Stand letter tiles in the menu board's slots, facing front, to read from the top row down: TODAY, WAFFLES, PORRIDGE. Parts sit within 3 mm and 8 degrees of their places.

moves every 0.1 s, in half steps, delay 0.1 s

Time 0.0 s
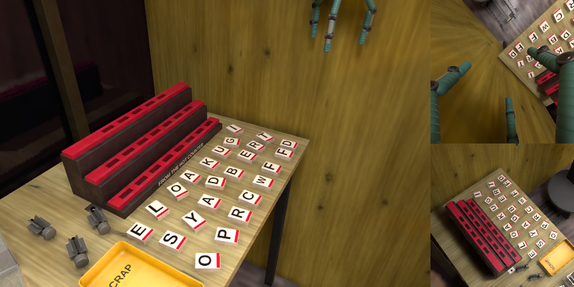C533 R577559463500600500450500413128e609475414

hold
B505500500
B518500500
B534500500
B546500500
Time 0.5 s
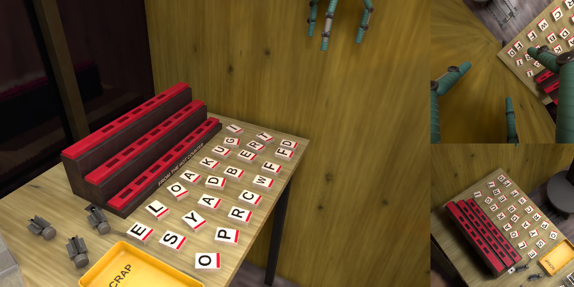C533 R574558465499600500450500413128e606475416

B550500500
B545500500
B533500500
B516500500
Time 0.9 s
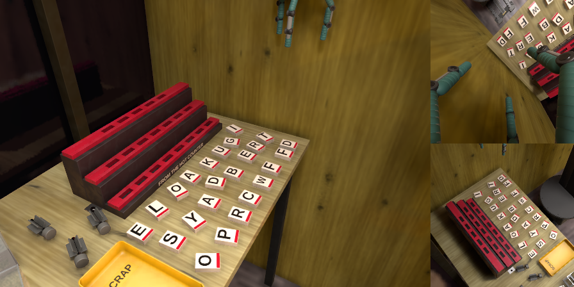C533 R554560476500600500450500413128e588475426

hold
hold
hold
hold
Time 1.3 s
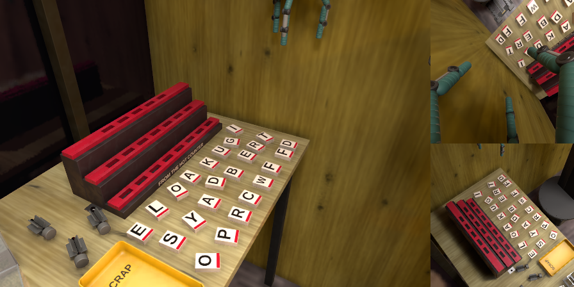C533 R553559476500600500450500413128e585475428

hold
hold
hold
hold
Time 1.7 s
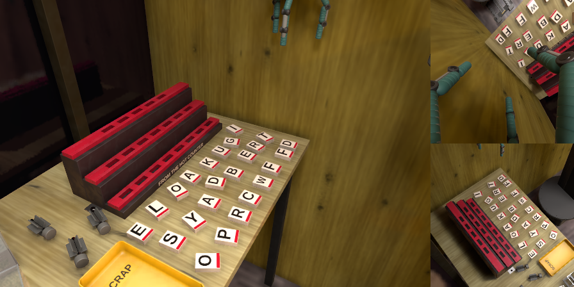C533 R553559476500600500450500413128e585475428

hold
hold
R500502500
R500508500e500510500
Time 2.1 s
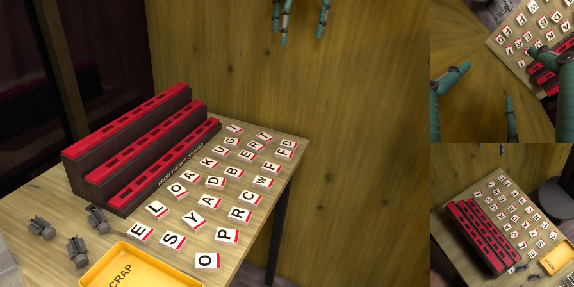C533 R553559476500600500450500413128e585475428

R500518500e500520500
R500528500e500528500
R500534500e500534500
R500540500e500540500
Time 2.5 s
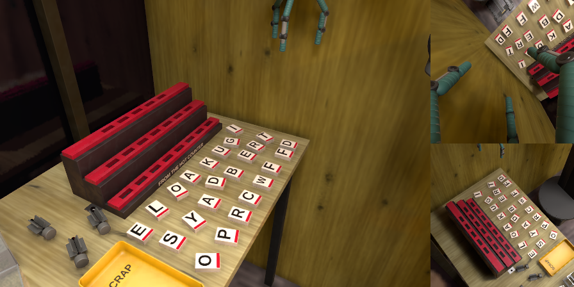C533 R553564476500600500450500413128e585478428

R500546500e500542500
R500552500e499542502
R500546500e500540500
R500540500e500540500
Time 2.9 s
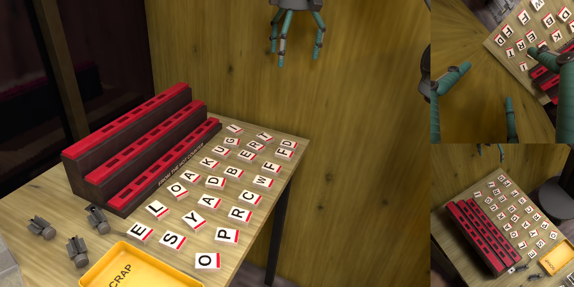C533 R553575476500600500450500413128e585488428

R501538498e501540498
R500540500e500542500
R500542500e500542500
R500542500e500542500
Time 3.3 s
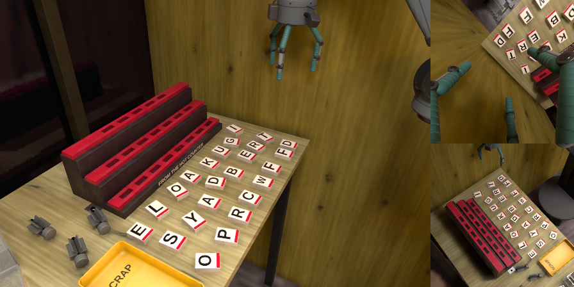C533 R553582476500600500450500413128e585497428

R500542500e500542500
R500540500e500542500
R500542500e500542500
R500540500e500540500
